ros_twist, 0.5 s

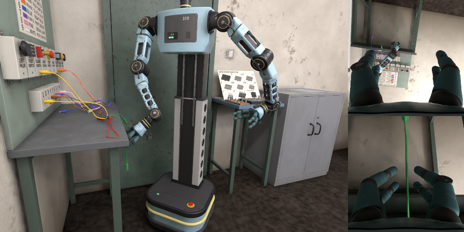R 391 -184 707, 56 -55 -61, 71 71 1, 31, tips 18 -24 131, 19 23 131, -19 23 131, -19 -23 131. L 2 366 813, 64 -67 -39, 68 72 -12, 112, tips 19 66 131, 19 -66 131, -19 -66 131, -19 66 131. Base. Camera 1189 480 1101, -88 -41 -24, -43 90 2

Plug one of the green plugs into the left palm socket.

right_twist: {linear: {x: 0.002, y: -0.002, z: 0.000}, angular: {x: 0.00, y: 0.00, z: 0.00}}
right_gripper: {position: 0.017}
right_thumb: {thumb_x: 0.000, thumb_y: 0.010, thumb_z: 0.000}
right_index: {index_x: 0.000, index_y: -0.009, index_z: 0.000}
right_middle: {middle_x: 0.000, middle_y: -0.009, middle_z: 0.000}
right_ring: {ring_x: 0.000, ring_y: 0.012, ring_z: 0.000}
left_twist: {linear: {x: 0.000, y: 0.000, z: 0.000}, angular: {x: 0.00, y: 0.00, z: 0.00}}
left_gripper: {position: 0.112}
left_thumb: {thumb_x: 0.000, thumb_y: 0.000, thumb_z: 0.000}
left_index: {index_x: 0.000, index_y: 0.000, index_z: 0.000}
left_middle: {middle_x: 0.000, middle_y: 0.000, middle_z: 0.000}
left_ring: {ring_x: 0.000, ring_y: 0.000, ring_z: 0.000}
cmd_vel: {linear: {x: 0.000, y: 0.000}, angular: {z: 0.000}}
